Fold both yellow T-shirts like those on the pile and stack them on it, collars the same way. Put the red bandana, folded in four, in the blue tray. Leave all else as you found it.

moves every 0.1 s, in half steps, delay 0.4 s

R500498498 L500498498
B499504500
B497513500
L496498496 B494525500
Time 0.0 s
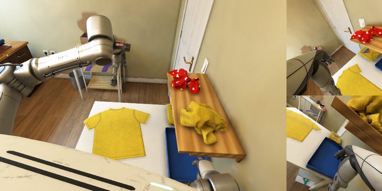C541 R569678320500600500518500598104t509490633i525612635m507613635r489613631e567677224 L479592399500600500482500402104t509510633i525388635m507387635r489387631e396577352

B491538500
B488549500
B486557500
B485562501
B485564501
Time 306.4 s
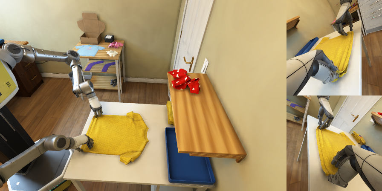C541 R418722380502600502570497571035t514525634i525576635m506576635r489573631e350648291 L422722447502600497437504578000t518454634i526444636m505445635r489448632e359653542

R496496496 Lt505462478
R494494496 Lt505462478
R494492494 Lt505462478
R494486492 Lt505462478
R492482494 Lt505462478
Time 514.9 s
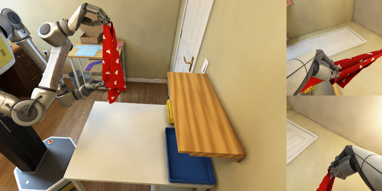C541 R465546425595527516527404504000t518546634i526554636m506551636r489547629e390618358 L453626420589466470468500405000t518453635i526444636m508446637r489448631e348656478

Rt505537479 Lt506459477
Rt505537479 Lt506459477
Rt505537479 Lt506459477
Rt505537479 Lt506459477
Rt505537479 Lt506459477
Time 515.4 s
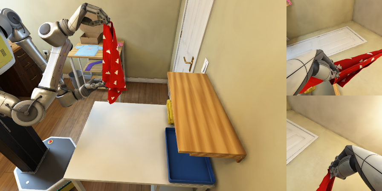C541 R465546425595527516527404504000t518546634i526554636m506551636r489547629e390618358 L453626420589466470468500405000t518453635i526444636m508446637r489448631e348656478

Rt505537479 Lt506459477
Rt505537479 Lt506459477
R496498496t505537479 L498498504502500500500t506459477
R498502490500498502500t505537479 L496498510510502500500t506459477
R499506484t505537479e499498474 L495496514516502501500t506459477
R501510480498498504500t505537479e497500470 L495496516518504501500t506459477
R501510478498496504500t505537479 L495496516520504501500t506459477
R501510476500496504500t505537479 L495496518520504501500t506459477
R499510476500496504500t505537479 L497496520522504499500t506459477
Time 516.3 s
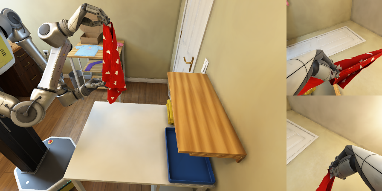C541 R466547424595528516528404505000t518546634i526554636m506551636r489547629e390619357 L453626421589468468467504406000t518453635i526444636m508446637r489448631e348656480

R501510476498496504500t505537479 L497496520524504499500t506459477
R501512476498496504500t505537479 L497496520524504501500t506459477
R501514474498496504500t505537479 L497494520524504501500t505460477e510488550
R501514472500496504500t505537479 L499492520526504499500t505460477
R501512472500496506500t505537479 L499492520526506499500t505460477
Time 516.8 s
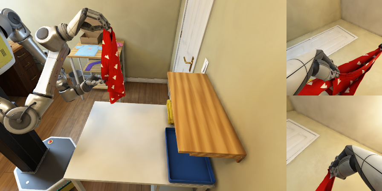C541 R466550418593532519531405507000t518546634i526554636m506551636r489547629e388619350 L453625426588475459464521409000t518452635i526443636m508446637r489448631e348656490

R501514472500496506500t505537479 L499494520526506501500t505460477
R501514472498494504500t505537479 L499492522526506501500t505460477
R503516472498494504500t505537479 L499490522528506499500t505460477
R503516470498496506500t505537479e490494459 L499490520530506499500t505460477
R501516472498496506500t505537479 L501492520530504499500t505460477
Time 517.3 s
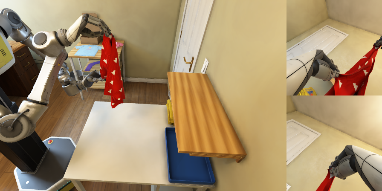C541 R467554412591535522534406509000t518546634i526554636m506552636r489547629e386620342 L453625430586485452461539417000t518451635i526443636m508446637r489448631e349653503

R501516472498494506500t505537479 L501492520530506501500t505461477
R501516472500494506500t505537479 L501490522528510499500t505461477
R501516472500494506500t505537479 L503490522524518497500t505461477
R501518472498494506500t505537479 L505490524520524493500t505461477
R501518472498494504500t505537479 L507488524518530491500t505461477
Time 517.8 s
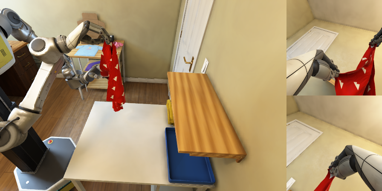C541 R469559404588540526538408512000t518546634i526554636m506552636r489547629e383620332 L453624436584500445457560433000t518451634i526443636m508446637r489448631e351647517

R501516472498494504500t505537479 L509488524518532493500t505461477
R501518474498494506500t505537479 L511486525518532493500t505461477
R501518474498496506500t505537479 L511484523518532491500t505461477
R501518474498496506500t505537479 L511484523518532493500t505461478
R501518474498494506500t505537479 L513484521518532493500t505461478e517456529
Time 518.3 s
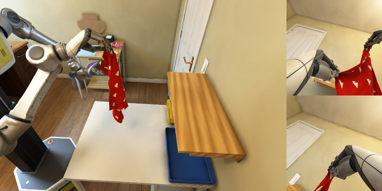C541 R470564397584545530542410515000t518546634i526554636m506552636r489547629e378620322 L455622441572508431449574456000t518451634i526443636m508446637r489448631e355635534

R501518474498494506500t505537479 L515482521516530493500t505461478e525454523
R501518474498496506500t505537479 L513484517516530493500t505461478
R501518476498496504500t505537479 L513482513516530493500t505461478
R501518476498494504500t505537479 L512482511518528493500t505461478
R501518476498494504500t505537479 L512482509520524493500t505461478
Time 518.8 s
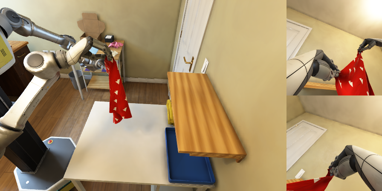C541 R471569391581549533545413519000t518546634i526554636m506552636r489547629e374618314 L457619446552516416446582481000t518450634i526443636m508446637r489448631e358622546

R499518476498494506500t505537479 L510480506522512497500t505461478
R499518476498496506500t505537479 L510480504524498499500t505461478
R499516478498496504500t505537479 L508480502524488499500t505461478
R499516478496496504500t505537479 L508480496526484499500t505461478
R499516480496494504500t505537479 L506480492526486499500t505461478e458626450
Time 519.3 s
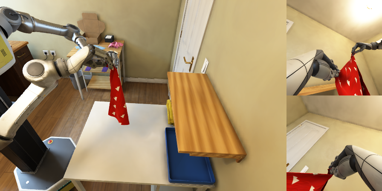C541 R472575385576554536548416523000t518547634i526554636m506552636r489547629e369615306 L461615449531530410450586511000t518450634i526442636m508446637r489448631e368604551

R501518478498494506500t505536479 L506480498524486499500t505461477e460652416
R501518480498496506500t505536479 L510482504524484499500t505461477
R501516482498496504500t505536479 L516484505524482499500t505461477
R501516482498496504500t505536479 L516484503524484499500t505461477
R501516484496496504500t505536479 L516484501522486499500t505462478
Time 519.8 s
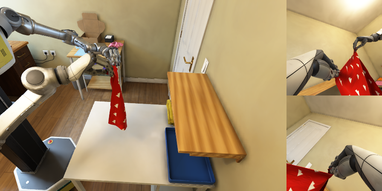C541 R472580380573557538551418527000t518547634i526554636m506552636r489547629e366612300 L465611449539549422448582526000t518450634i527442637m508446637r489448631e364613549

R499514484496496504500t505536479 L514482501520486499500t505462478
R499512484498496504500t505536479 L514482501520486499500t505462478
R499512484498496504500t505536479 L512484499520488499500t505462478
R499512486t505536479 L512484497520488499500t505462478
R501510486496496502500t505536479 L512486499520490499500t505462478
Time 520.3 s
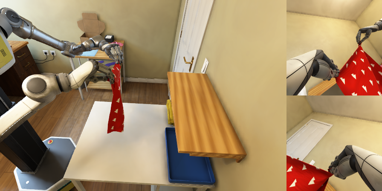C541 R473586376569561539553421530000t518547633i526554636m506552636r489547629e363608295 L470608450548564440444575534000t519449634i527442637m508446637r489448631e363631533

R501510486496496504500t505536479 L512488499518490499500t505463478
R498506490t505536479 L510490500514492499500t505463478
R496502492t505536479 L504494502t505463478
Rt505536479 Lt505464479
Rt505536479 L496498506502500500500t505464479
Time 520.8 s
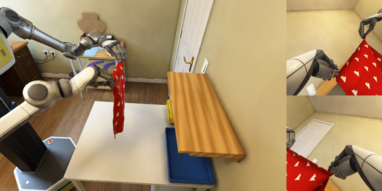C541 R473590373566563541554423533000t518547633i526554636m506552636r489547629e361605292 L474605449554572457440569541000t519448634i527440637m507446638r489448631e370631526

Rt505536479 Lt505464478
Rt505536479 L498500506t505464479
Rt505536479 Lt505465479
Rt505536479 Lt504465479
Rt505536479 Lt504465479
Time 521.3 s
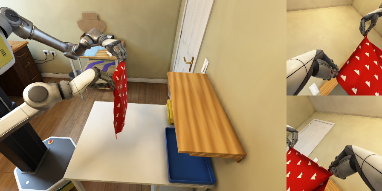C541 R473591372565564541555423534000t518547633i526554636m506552636r489547629e361604291 L476604449555574462439567542000t519447633i527439637m507448636r489448631e372629524

Rt505536479 Lt504465479
Rt505536479 Lt504465479
Rt505536479 Lt504465479
Rt505536479 Lt504465479
Rt505536479 Lt504465479
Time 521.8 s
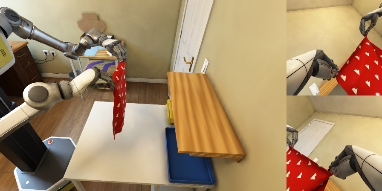C541 R473591372565564541555423534000t518547633i526554636m506552636r489547629e361604291 L476604449555574462439567542000t519447633i527439638m507448636r489448631e372629524

Rt505536479 Lt504465479
Rt505536479 Lt504465479
Rt505536479 Lt504465479
Rt505536479 Lt504465479
Rt505536479 Lt504465479
Rt505536479 Lt504465479
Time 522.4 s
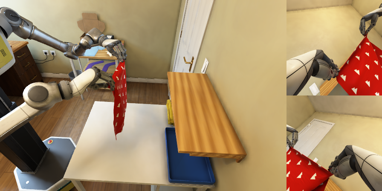C541 R473591372565564541555423534000t518547633i526554636m506552636r489547629e361604291 L476604449555574462439567542000t519447633i527439637m507448636r489448631e372629524

Rt505536479 Lt504465479
Rt505536479 Lt504465479
Rt505536479 Lt504465479
Rt505536479 Lt504465479
Rt505536479 Lt504465479
Rt505536479 Lt504465479
Rt505536479 Lt504465479
Rt505536479 Lt504465479
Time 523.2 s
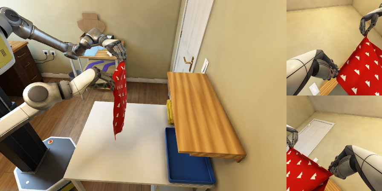C541 R473591372565564541555423534000t518547633i526554636m506552636r489547629e361604291 L476604449555574462439567542000t519447633i527439637m507449636r489448631e372629524

Rt505536479 Lt504465479
Rt505536479 Lt504465479
Rt505536479 Lt504465479
Rt505536479 Lt504465479
Rt505536479 Lt504465479
Rt505536479 Lt504465479
Rt505536479 Lt504465479
Rt505536479 Lt504465479
Rt505536479 Lt504465479
Rt505536479 Lt504465479
Rt505536479 Lt504465479
Rt505536479 Lt504465479
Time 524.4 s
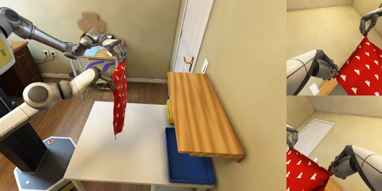C541 R473591372565564541555423534000t518547633i526554636m506552636r489547629e361604291 L476604449555574462439567542000t519447633i527438638m507449636r489448631e372629524

Rt505536479 Lt504465479
Rt505536479 Lt504465479
Rt505536479 Lt504465479
Rt505536479 Lt504465479
Rt505536479 Lt504465479
Rt505536479 Lt504465479
Rt505536479 Lt504465479
Rt505536479 Lt504465479
Rt505536479 Lt504465479
Rt505536479 Lt504465479
Rt505536479 Lt504465479
Rt505536479 Lt504465479
Rt505536479 Lt504465479
Rt505536479 Lt504465479
Rt505536479 Lt504465479
Rt505536479 Lt504465479
Rt505536479 Lt504465479
